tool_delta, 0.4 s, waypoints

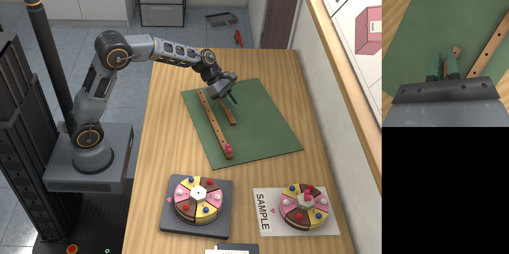R 150 924 1018, 57 71 -41, -59 0 -81, 12. Base. Camera 1002, 0 72 70, 100 0 0

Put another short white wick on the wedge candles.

R484500516499501499500 B500500500
